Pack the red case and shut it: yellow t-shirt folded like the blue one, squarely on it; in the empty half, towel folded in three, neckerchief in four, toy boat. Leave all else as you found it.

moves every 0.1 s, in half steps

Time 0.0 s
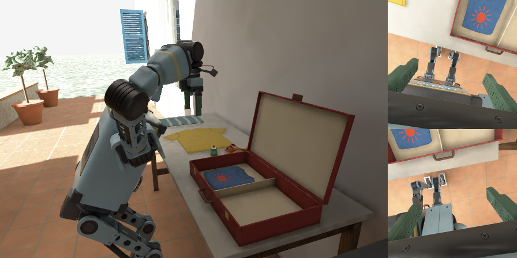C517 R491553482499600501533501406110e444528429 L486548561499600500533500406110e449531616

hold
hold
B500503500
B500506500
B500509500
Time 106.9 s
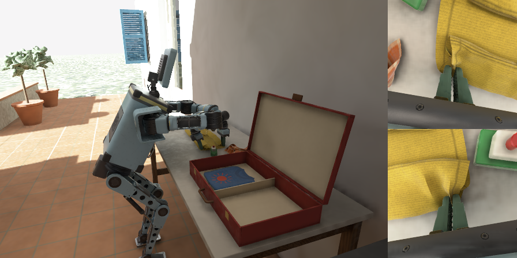C517 R506663651525597507529500404004e522590578 L546663663501600500472500596005e484600708

hold
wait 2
R497498509 L498498512
R495488517 L497488519500498502500
R493480521 L496480523
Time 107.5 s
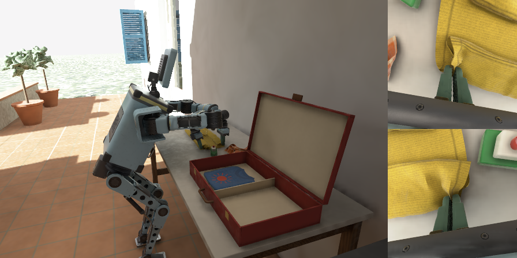C517 R506661653525597507529500404003e522590580 L546661666500600500471500596005e484599710

R493474521 L493474521500500502495
R492472524 L494472523500500500500
R492474526498500502500 L494472525498500498500
R493472530 L495472529494500499500
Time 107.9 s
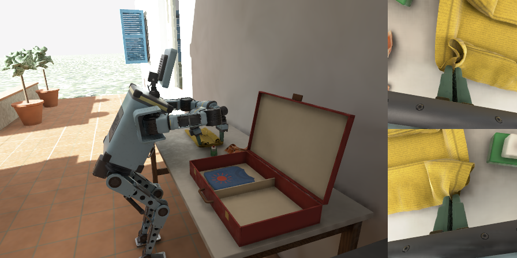C517 R504655658524597507529500404003e521587584 L544655671500600499471501596003e483596716

R493472530 L493472530492500499500
R491470532500500502500 L491470530494500499500
R491470532 L491470532494500499500
R491468534 L493468533491500497500
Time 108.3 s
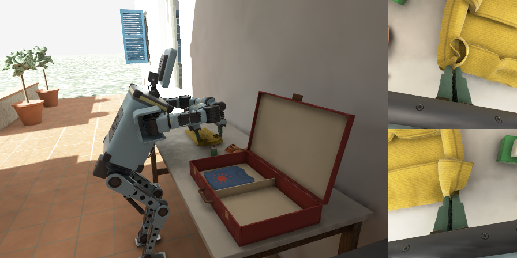C517 R502649665523597507529500404003e520584590 L543649677501600493471507595003e481594726

R491468534500500502500e491476534 L492468536491500497500
R492466536 L492466536491500497500
R490466536498500502500 L491468534492500499500e480484542
R490466536 L492466536492500499500
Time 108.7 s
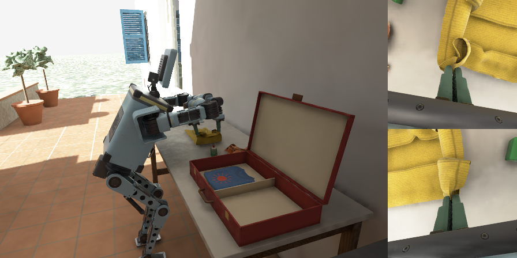C517 R500642672521598506529500404003e518580598 L541642685503599487471513595003e477591735

R490466538500500502500 L492466536491500497500
R492466536500500502500 L490466536491500497500
R490466536 L490466536492500499500
R492466536500500502500 L492466536492500499500
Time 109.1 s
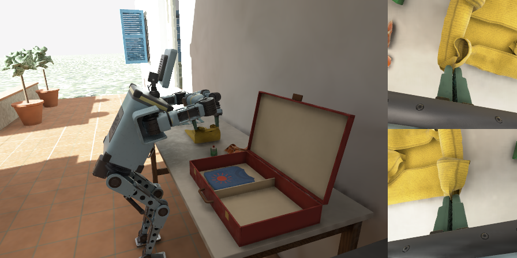C517 R498634680520598506529500404003e516577605 L539634693505598481472520594003e472589743

R491466534 L494468535493500497500
R491468534498500502500 L491470534493500497500
R491468534 L491468532491500497500
R493470532500500502500 L491470532492500499500
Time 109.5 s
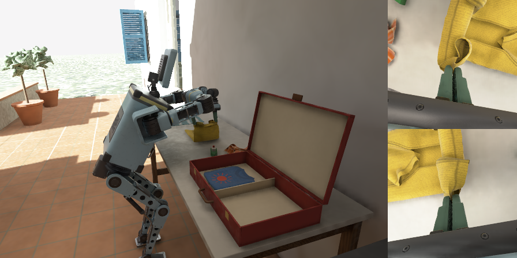C517 R496627687518598505529500404003e513574611 L537627700507597475472526592003e468588750

R493472530500500502500 L493470530494500499500e483486521
R492474528 L494472527494500499500
R492474528e482482525 L494474527493500497500
R492474528500500502500 L494476527493500497500
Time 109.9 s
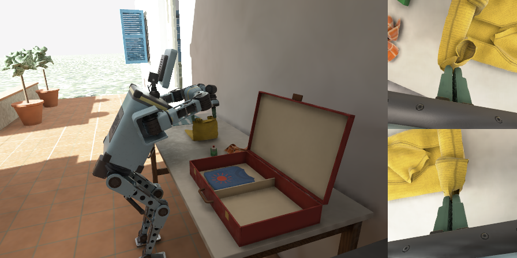C517 R494621694517598505529500404003e509571617 L535622706508595471472530591003e464586754

R494476525 L494478525
R493480521 L494478523496500499500
R495482517 L495482519496500499500
R498488511 L498490511
